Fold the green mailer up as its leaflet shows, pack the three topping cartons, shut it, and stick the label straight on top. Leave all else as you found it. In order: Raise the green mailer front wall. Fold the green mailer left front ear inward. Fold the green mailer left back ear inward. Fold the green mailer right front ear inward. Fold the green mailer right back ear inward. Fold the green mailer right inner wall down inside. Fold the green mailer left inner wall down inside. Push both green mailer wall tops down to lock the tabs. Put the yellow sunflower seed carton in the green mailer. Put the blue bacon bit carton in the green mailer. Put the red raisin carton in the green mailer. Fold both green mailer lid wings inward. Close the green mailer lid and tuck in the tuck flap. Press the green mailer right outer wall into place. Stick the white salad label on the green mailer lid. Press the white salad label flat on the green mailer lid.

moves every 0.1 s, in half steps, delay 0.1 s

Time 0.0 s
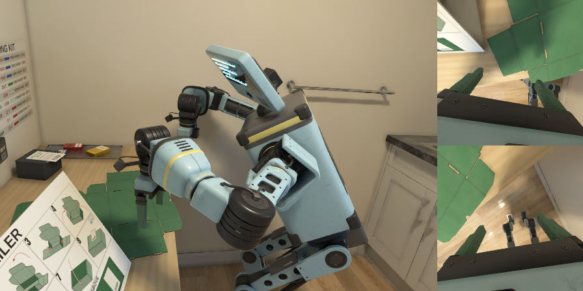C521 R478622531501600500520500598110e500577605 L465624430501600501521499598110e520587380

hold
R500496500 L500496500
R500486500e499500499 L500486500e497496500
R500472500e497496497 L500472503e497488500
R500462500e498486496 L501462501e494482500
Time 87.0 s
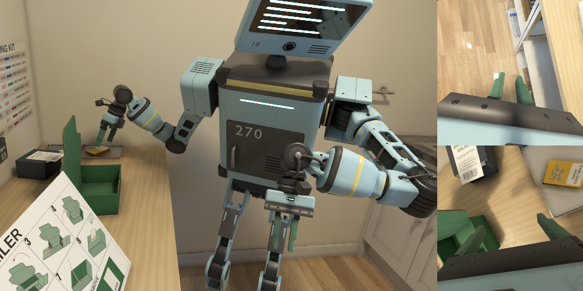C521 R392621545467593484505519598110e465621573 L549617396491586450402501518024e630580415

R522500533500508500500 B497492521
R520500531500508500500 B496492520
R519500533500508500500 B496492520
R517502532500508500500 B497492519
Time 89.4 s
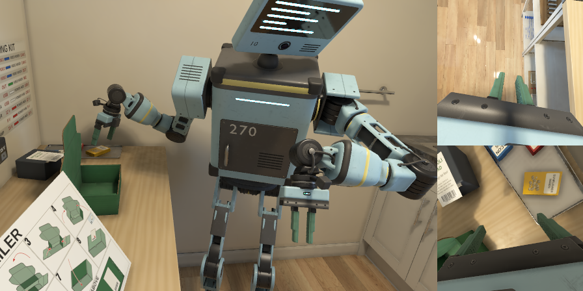C521 R383625562473596496525511596110e463608587 L562617403500586449400501502024e638580433

R458518586511528491500e480418555
R460518587511528491500e476442533
R463518580509526490500
R477510547505516494500
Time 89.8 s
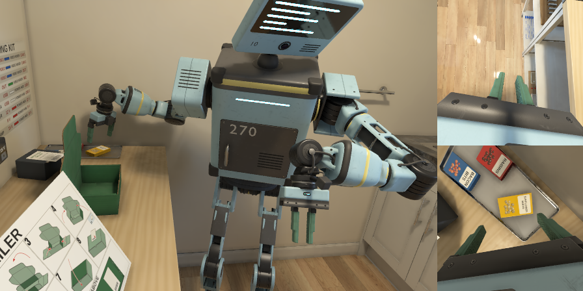C521 R375628579480598507543502590110e459596594 L562617403500586449400501502024e638580434

R492502515
R501498501501500501500
hold
R500506500
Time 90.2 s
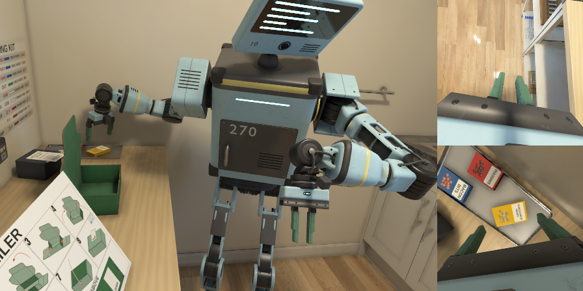C521 R374629583482598510547500588110e457594595 L562617403500586449400501502024e638580433

R496524502
R492544503
R492552503
R493552505
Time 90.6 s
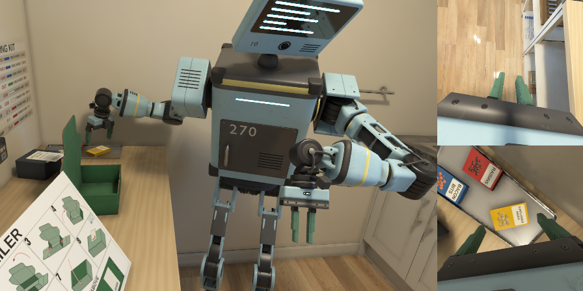C521 R372637583482598509547500588110e457597593 L562617403500586449400501502024e638580433

R493552505
R493550505
R495530503
hold
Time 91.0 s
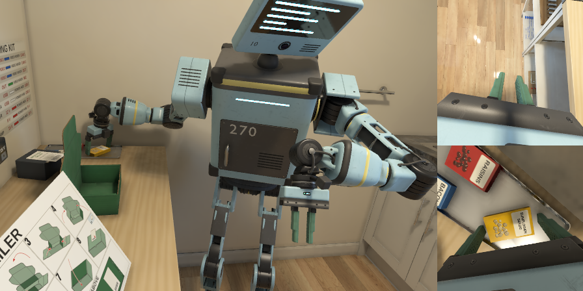C521 R371647584482598509547500588110e457600591 L562617403500586449400501502024e638580433

hold
R500498500500500500470
hold
R500500500
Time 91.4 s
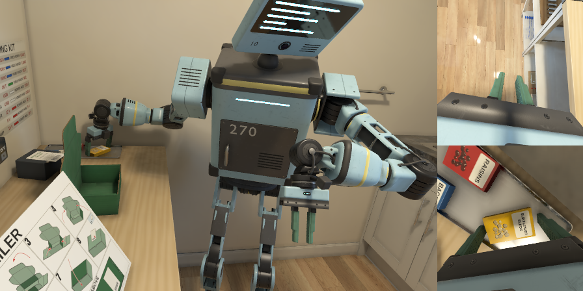C521 R371647584482598509547500588095e457600591 L562617403500586449400501502024e638580433

hold
hold
hold
R501464496
R504430487
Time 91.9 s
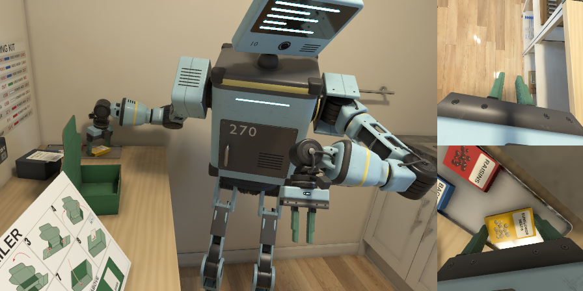C521 R371647584482598509547500588092e457600591 L562617403500586449400501502024e638580433

R508426467498488496500
R513438447498476490500
R516448428498470487500e472464510
R522454418498468487500e472456513
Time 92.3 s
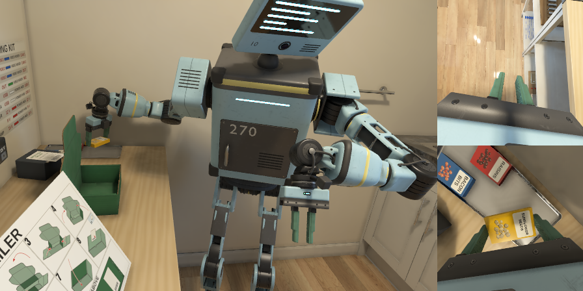C521 R373631575485599507536499593092e453592594 L562617403500586449400501502024e638580433

R533458415498470487500e477454514
R543464415498476490500e478458510
R552470415500480492500e482476502
R556474419500482492500e484486499
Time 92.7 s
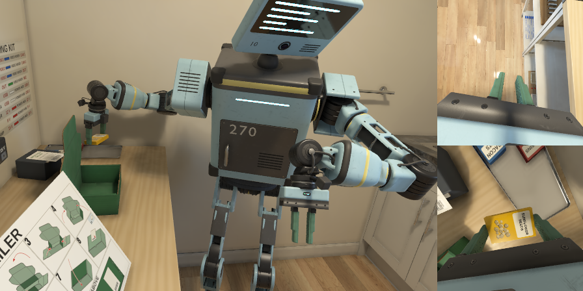C521 R381622556492600504516497599092e448584596 L562617403500586449400501502024e638580433

R558480417498484493500e479472500
R556486416500484494500e470472495
R549496409499484499500e464490484
R538502403497484506500e460504475
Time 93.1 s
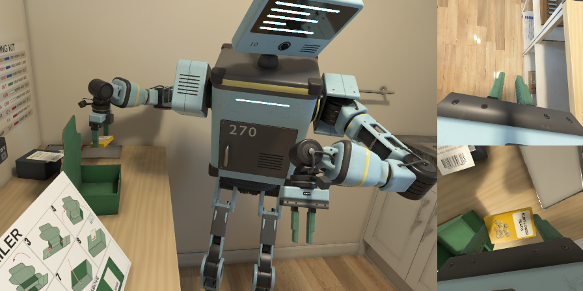C521 R394618538495600504502497600092e442580595 L562617403500586449400501502024e638580433

R531510399498484509500
R524514398496484510500
R520514400494484510500
R521514401495484509500
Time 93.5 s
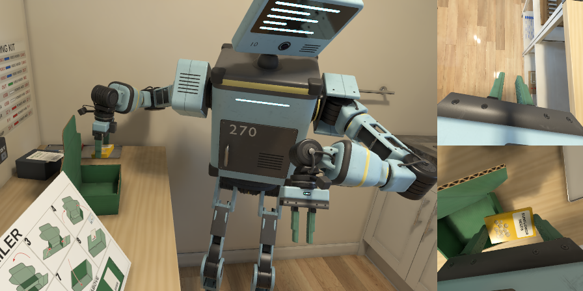C521 R400621516488599501490498600092e430582586 L562617403500586449400501502024e638580433

R523516400496482510500
R520520403496482510500
R517542421496488507500
R511566446497494503500e467490459
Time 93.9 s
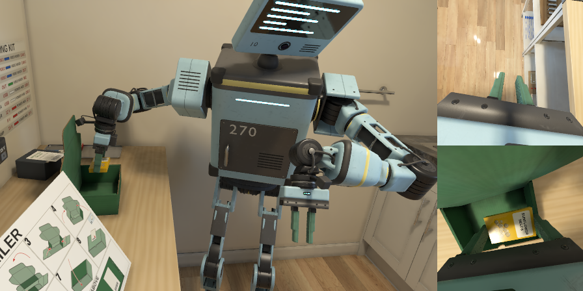C521 R405625494481598496478499598092e417580572 L562617403500586449400501502024e638580433

R507584468e484504475
R504588487499500501500e499518489
R501570496e503514494
R499546501
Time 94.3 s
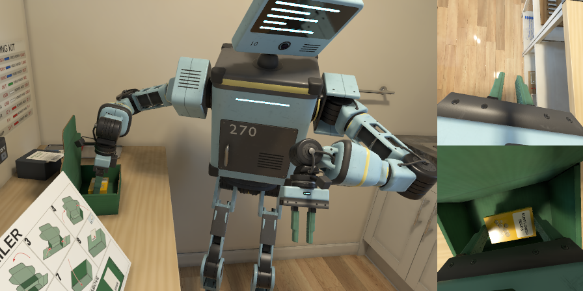C521 R406643488480598495477500597092e414582567 L562617403500586449400501502024e638580434

R500522503
hold
hold
R500500500
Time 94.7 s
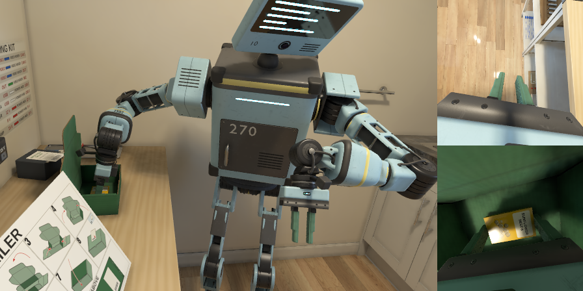C521 R406647488480598495477500597092e415582567 L562617403500586449400501502024e638580434

R500500500500500500510
R500500500500500500508
hold
hold
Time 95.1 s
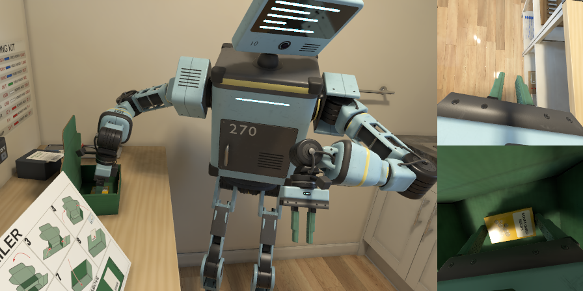C521 R406647488480598495477500597100e415583567 L562617403500586449400501502024e638580434

R500494500
R500460500
R499424501
R496408513
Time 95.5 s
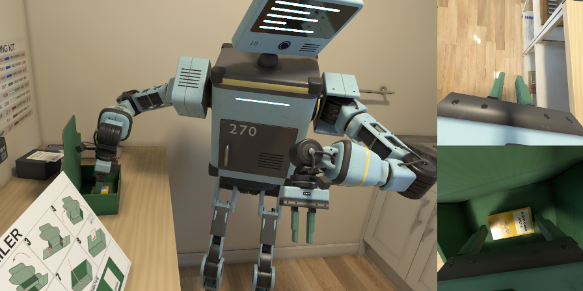C521 R406638488480598495477500597100e415582568 L562617403500586449400501502024e638580434

R494410527501502499500
R490432553501512496500
R483460576502524491500e544510553
R480476592502532489500e553504558
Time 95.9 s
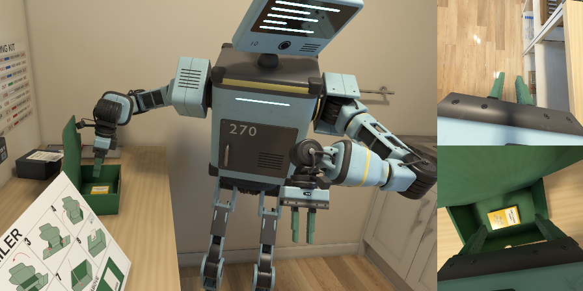C521 R404623499483598497485501599100e422583577 L562617403500586449400501502024e638580434

R479484596502534489500e553484564
R480486597502534491500e554478559
R480486597504534490500
R479486596502534489500
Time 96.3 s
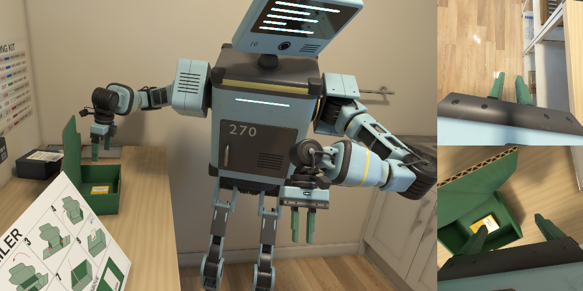C521 R399619521491600502512499599100e434581589 L562617403500586449400501502024e638580434

R476490593502534491500
R467496591503534494500
R458502589503532497500
R448510585501532501500
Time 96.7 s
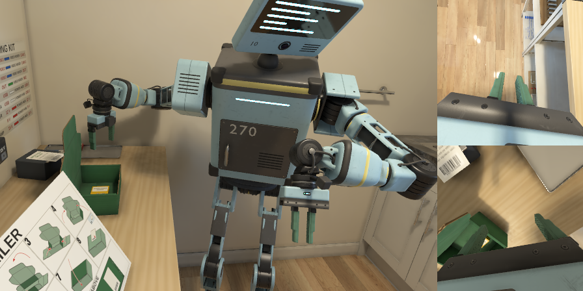C521 R392618541497600504536497593100e444581595 L562617403500586449400501502024e638580434

R441516581502532504500
R432520570502532507500
R424520561502534507500
R425516545503534505500
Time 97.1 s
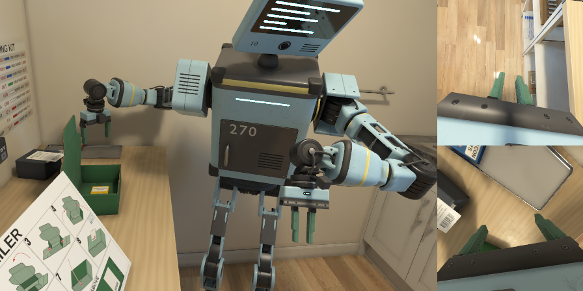C521 R377622558495600506559499581100e444581595 L562617403500586449400501502024e638580434

R425514533506534505500
R422512519507534507500
R421512510506534505500
R418510505506534505500e438486458
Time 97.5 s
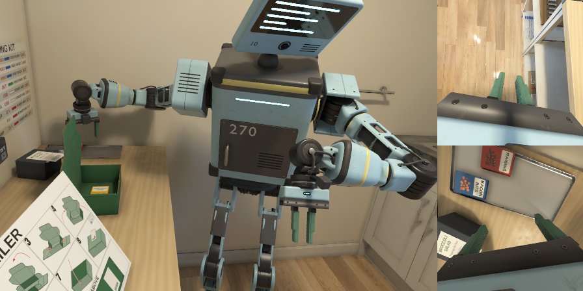C521 R360625563494599511578498562100e433580589 L562617403500586449400501502024e638580434

R415508502506534505500
R414508501506534505500
R415508499506532508500
R418508499507532507500
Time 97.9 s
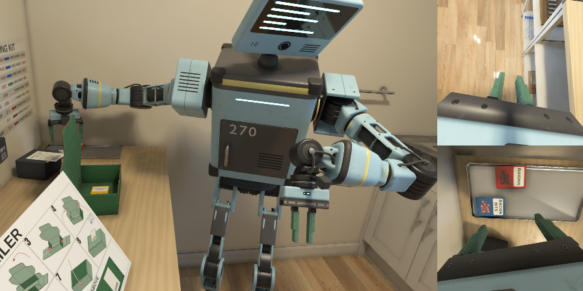C521 R342627564494599516592499539100e419577577 L562617403500586449400501502024e638580433

R425508500506530505500
R448504499503520505500
R476500497
R494498497
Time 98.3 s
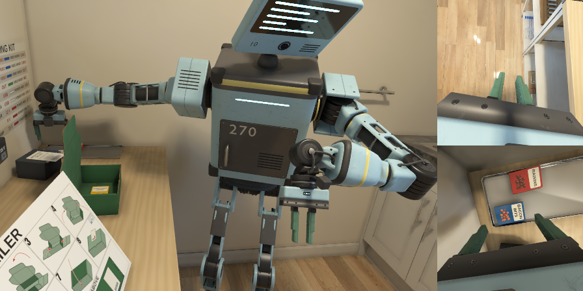C521 R331628565495598519597500525100e410574565 L562617403500586449400501502024e638580433

R499498499501500501500
hold
R499500499500500500497
R501518501
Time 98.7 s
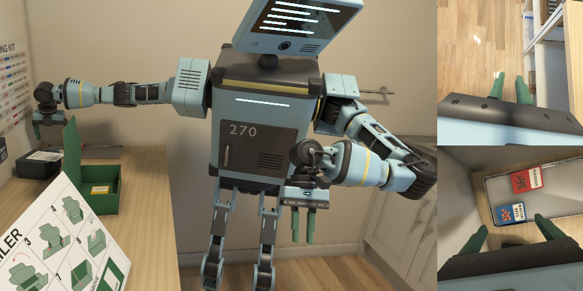C521 R331628564495598520597500525100e410573565 L562617403500586449400501502024e638580433

R500540506
R500552508
R500556508
R502556510
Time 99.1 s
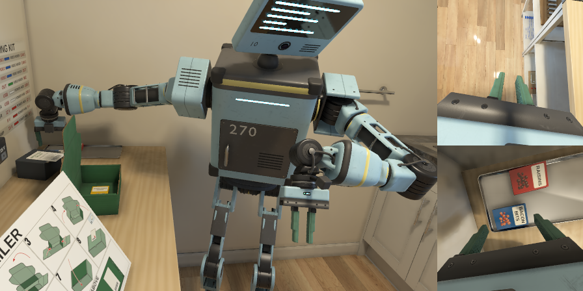C521 R331639566495598520597500525097e410577563 L562617403500586449400501502024e638580433

R500554508
R500536506
R499514501
hold
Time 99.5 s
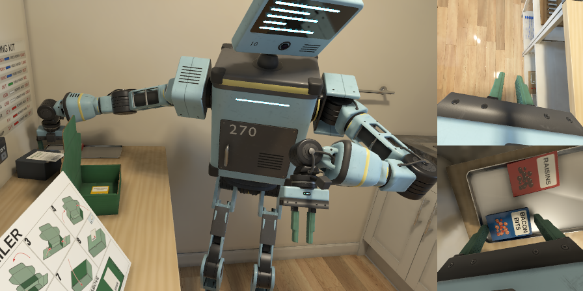C521 R331647567495598520597500525097e410580560 L562617403500586449400501502024e638580433

R500498500500502500473
hold
R500500500500500500500
hold
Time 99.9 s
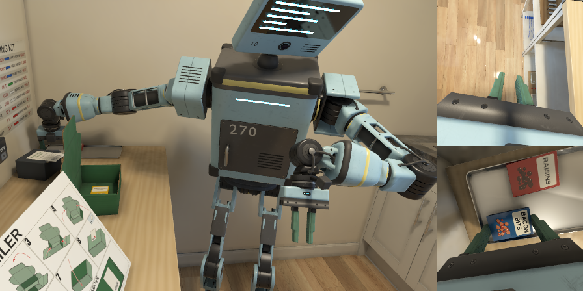C521 R331647567495598520597500524083e410580560 L562617403500586449400501502024e638580433

hold
hold
R506464500
R514432499500498500500e517476547
R535436497499486499500e533486565
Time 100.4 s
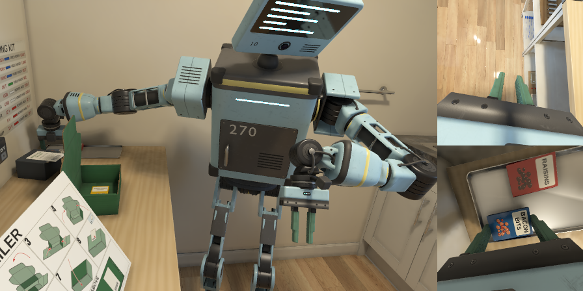C521 R332641567495598520597500524082e412578566 L562617403500586449400501502024e638580434

R559458494496474496500e550502574
R575470491494466495500e559510575
R583474491494464495500e563508570
R586476491494464495500e566504564
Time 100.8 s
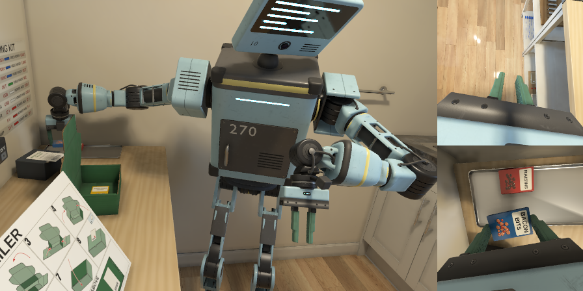C521 R345632566493598516590500544082e425579582 L562617403500586449400501502024e638580434

R587476489495464493500
R586478485494464492500
R584480481493464493500
R579478474494464495500
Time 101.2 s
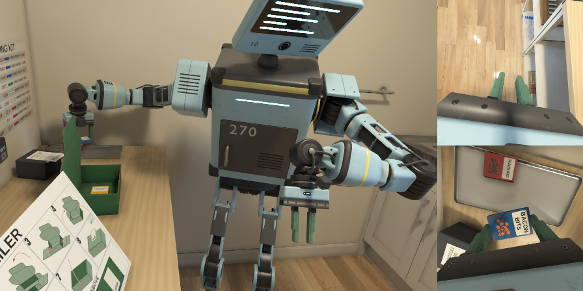C521 R364626563493599510574499567082e438579593 L562617403500586449400501502024e638580433

R579478466495464493500
R576478450497466492500
R577478435497466492500
R572480425498464493500
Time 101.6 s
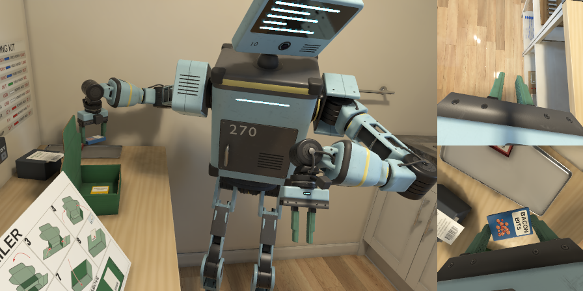C521 R381621554494600506554498584082e445579597 L562617403500586449400501502024e638580433

R566482417498464493500
R554490409498466496500
R544498405499466501500
R534506402497464506500e453498472
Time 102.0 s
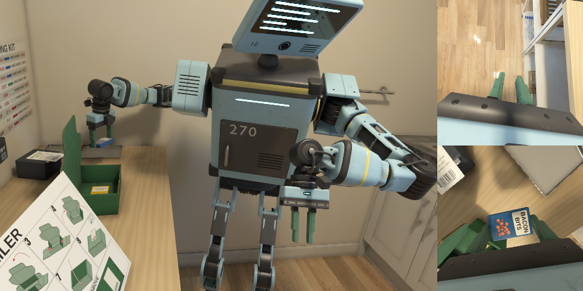C521 R395618536495600504530497595082e440579594 L562617403500586449400501502024e638580433

R528512399498464509500
R524514398496464510500
R521514398496466510500
R521514398498466511500
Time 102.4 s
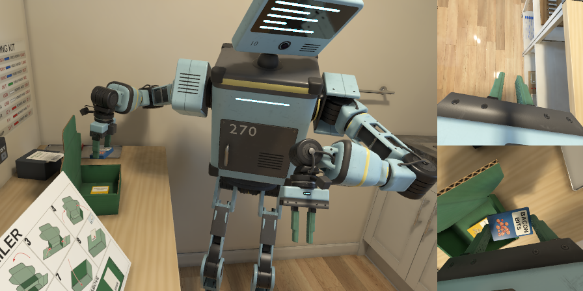C521 R401621513488599501503500600082e427579584 L562617403500586449400501502024e638580434

R521516401498466511500
R520528411498470509500e441480440
R516542425497478506500
R509566454499488501500
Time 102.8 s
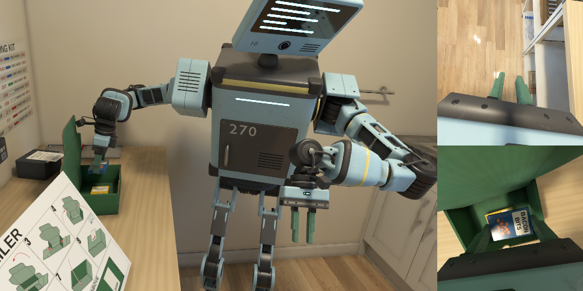C521 R405626493480598496479500598082e414575571 L562617403500586449400501502024e638580434

R506582478
R503570494
R500548500499500501500e495498493
R499524501
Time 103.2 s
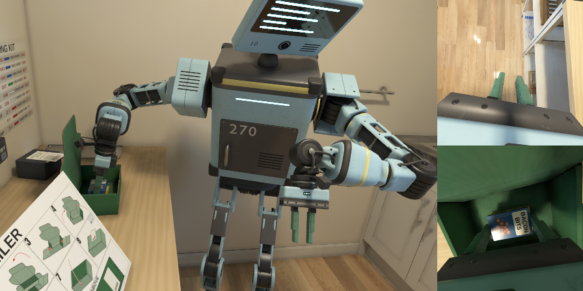C521 R406641488480598495476500597082e411575567 L562617403500586449400501502024e638580434

hold
hold
hold
R500502500500500500510
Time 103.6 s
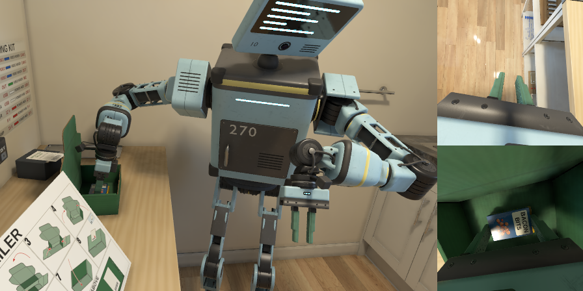C521 R406643488480598495476500597082e411575566 L562617403500586449400501502024e638580433

R500502500500500500508
hold
hold
R500492500
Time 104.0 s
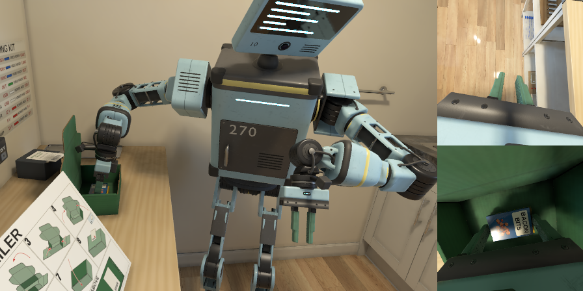C521 R406643488480598495476500597090e411575566 L562617403500586449400501502024e638580433

R500460500
R499426504500502500507
R495416520
R490424542500506497500
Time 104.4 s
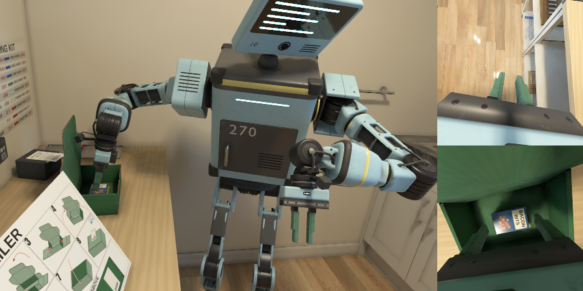C521 R406630490480598495477500597097e414576570 L562617403500586449400501502024e638580433

R485450567501518493500e543508554
R482472586502528491500
R480482595504534490500
R480486595502534489500
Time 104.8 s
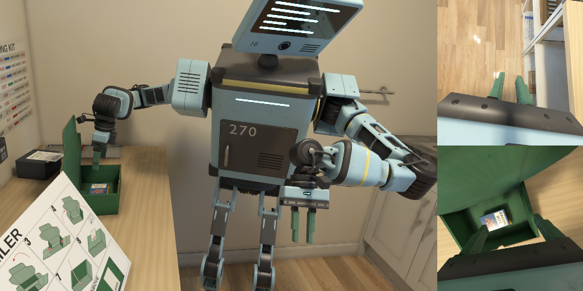C521 R402622507485599499495500600097e425579583 L562617403500586449400501502024e638580433

R480486597502534489500
R480486597502534489500
R477490595504534490500e550492540
R470492594502534491500
